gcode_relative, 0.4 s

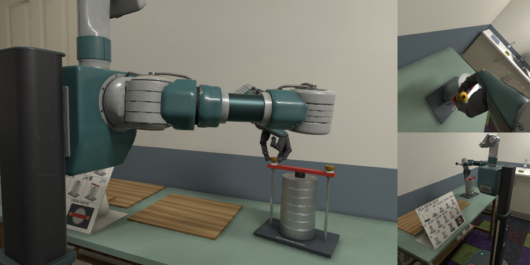R 530 -285 251, 1 2 -100, 34 -94 -2, 20, tips 13 28 124, 24 61 125, 6 65 125, -10 43 56, -22 42 51. Base. Camera -368 -553 416, 84 53 -10, 53 -85 2

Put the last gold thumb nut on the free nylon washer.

G91 G1 X0.0 Y0.5 Z-0.1 A-0.1 B-0.1 C-0.1 S33.3
M100 (thumb) 0.9 -4.5 0.1
M100 (index) 0.3 10.5 0.0
M100 (middle) 0.1 7.7 0.5
M100 (ring) 0.1 -2.8 3.6
M100 (little) -0.6 -0.3 2.9
